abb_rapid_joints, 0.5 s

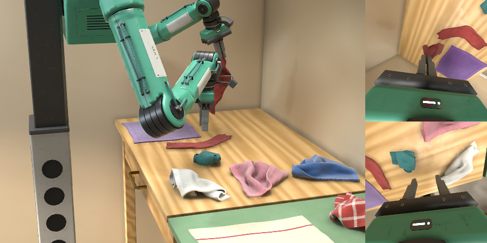R joints 13 29 -48 120 30 -106 66, 371 -139 309, -2 -1 -100, -17 -99 2, 50. L joints 35 31 -41 118 31 -111 -28, 549 201 472, 32 11 -94, -91 -23 -34, 4. Torso joints 886. Base. Camera -136 -1748 846, 25 92 -30, 97 -26 0
T_ROB_R: MoveAbsJ [12.7,29.0,-47.5,120.0,30.4,-105.9,65.8], vmax, fine, tool0;
T_ROB_R: g_MoveTo 50.3;
T_ROB_L: MoveAbsJ [34.7,31.5,-40.9,118.1,31.3,-110.9,-27.8], vmax, fine, tool0;
T_ROB_L: g_MoveTo 3.8;
Set_torso [886.1];
Set_base [0.0,0.0,0.0];

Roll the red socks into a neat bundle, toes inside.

T_ROB_L: g_MoveTo 3.9;
Set_base [0.0,-0.1,0.0];
